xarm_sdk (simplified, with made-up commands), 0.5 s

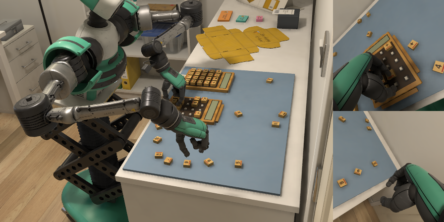R 550 -396 152, 1 0 -100, 83 55 1, 15, tips 14 26 125, 15 68 125, 7 44 74, -10 40 66, -21 39 59. L 360 -16 57, -17 -1 -99, -99 1 17, 14, tips 15 -26 124, 16 -66 125, 6 -43 74, -10 -40 64, -22 -39 58. Base. Camera 803 -1206 844, -31 78 -55, 95 31 -9
right.set_servo_cartesian([549.8, -396.2, 151.9, 179.3, 0.1, 123.5])
right.set_gripper_position(130)
right.move_thumb(14.4, 26.1, 124.6)
right.move_index(15.0, 67.9, 125.4)
right.move_middle(6.5, 43.7, 74.4)
right.move_ring(-9.8, 40.4, 66.1)
right.move_little(-21.4, 39.0, 59.5)
left.set_servo_cartesian([359.7, -15.6, 57.4, 170.2, -0.3, -90.2])
left.set_gripper_position(125)
left.move_thumb(15.0, -25.6, 123.9)
left.move_index(15.7, -66.1, 125.0)
left.move_middle(6.1, -43.3, 73.8)
left.move_ring(-10.0, -40.3, 64.3)
left.move_little(-21.8, -39.3, 58.2)
base.move(0.0, 0.0, 0.0)

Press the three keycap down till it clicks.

right.set_servo_cartesian([550.0, -396.2, 151.6, 179.3, 0.1, 123.5])
right.set_gripper_position(129)
right.move_thumb(14.6, 26.7, 124.6)
right.move_index(14.6, 68.4, 125.7)
right.move_ring(-9.9, 40.1, 65.4)
right.move_little(-21.3, 39.1, 59.6)
left.set_servo_cartesian([358.5, -14.4, 46.8, 169.9, -0.2, -90.2])
left.set_gripper_position(138)
left.move_thumb(15.1, -25.7, 124.0)
left.move_index(14.6, -69.5, 125.5)
left.move_middle(6.1, -43.6, 73.7)
left.move_ring(-10.0, -40.3, 65.6)
left.move_little(-20.7, -39.3, 59.5)
